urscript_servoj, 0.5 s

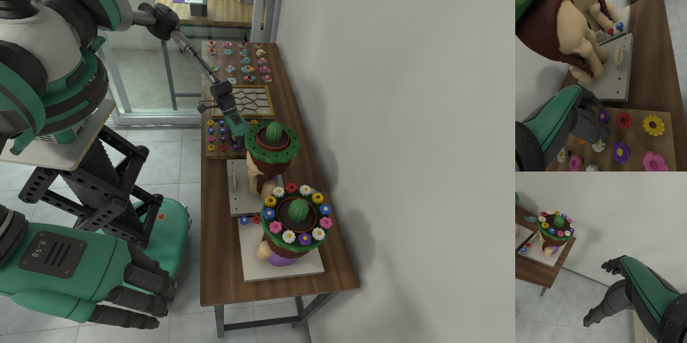R joints 2 71 47 114 79 -102 10, 367 -461 454, 0 0 -100, 100 0 0, 96, tips 15 -12 123, 21 106 124, 4 106 125, -13 107 122, -28 104 102. L joints 46 61 -74 103 63 -34 -1, 452 187 44, 0 0 -100, -72 69 0, 22, tips 15 -21 124, 15 -72 125, 6 -43 74, -10 -40 66, -22 -39 60. Torso joints 316. Base. Camera 510 -557 814, 4 63 -77, 99 6 10
servoj([0.0395, 1.2425, 0.8182, 1.9914, 1.3846, -1.7888, 0.1771]) # right
rq_move(0) # right
set_thumb([0.015, -0.012, 0.123]) # right
set_index([0.021, 0.106, 0.124]) # right
set_middle([0.004, 0.106, 0.125]) # right
set_ring([-0.013, 0.107, 0.122]) # right
set_little([-0.028, 0.104, 0.102]) # right
servoj([0.8109, 1.0577, -1.2857, 1.7906, 1.0958, -0.5910, -0.0127]) # left
rq_move(197) # left
set_thumb([0.015, -0.021, 0.124]) # left
set_index([0.015, -0.072, 0.125]) # left
set_middle([0.006, -0.043, 0.074]) # left
set_ring([-0.010, -0.040, 0.066]) # left
set_little([-0.022, -0.039, 0.060]) # left
set_torso([0.316])
set_base([0.000, 0.000, 0.0000])

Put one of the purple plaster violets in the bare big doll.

servoj([0.8009, 1.0570, -1.2788, 1.7974, 1.0567, -0.5925, 0.0403]) # left
rq_move(221) # left
set_thumb([0.015, -0.028, 0.124]) # left
set_index([0.015, -0.066, 0.125]) # left
set_middle([0.006, -0.043, 0.075]) # left
set_little([-0.021, -0.039, 0.059]) # left
set_base([0.000, 0.000, -0.0002])
